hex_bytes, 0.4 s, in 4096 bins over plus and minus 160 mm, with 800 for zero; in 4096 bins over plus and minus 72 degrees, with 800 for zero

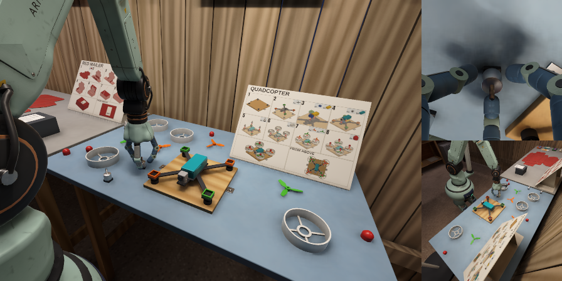R -212 379 570, 0 100 1, 92 0 -39, 33, tips 0 -25 147, 21 12 146, -21 12 146. Base. Camera 406, 3 45 90, 100 -7 0

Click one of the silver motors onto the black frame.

7FF7F9803800800800D3380083E7FD7C67E87FB8397E87FB800800800
